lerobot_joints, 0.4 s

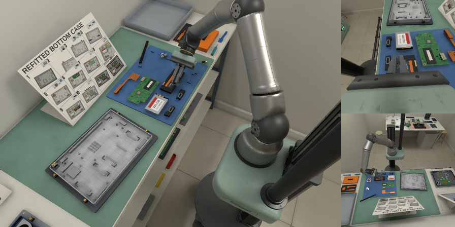R joints 46 45 11 97 35 78 34, 469 -157 75, 1 81 -58, 100 -1 0, 7. Torso joints 518. Base. Camera 134 537 891, 26 -51 -82, -88 -47 1
{"j1.pos": 46.0, "j2.pos": 44.6, "j3.pos": 10.5, "j4.pos": 97.4, "j5.pos": 35.0, "j6.pos": 78.2, "j7.pos": 34.2, "grip.pos": 6, "t1.pos": 518.0, "forward.pos": 0.0, "left.pos": 0.0, "turn_left.pos": 0.0}

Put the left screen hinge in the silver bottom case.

{"j1.pos": 38.9, "j2.pos": 40.9, "j3.pos": 14.1, "j4.pos": 102.5, "j5.pos": 41.4, "j6.pos": 70.9, "j7.pos": 39.4, "grip.pos": 0, "t1.pos": 517.9, "forward.pos": 0.0, "left.pos": 0.2, "turn_left.pos": 0.0}
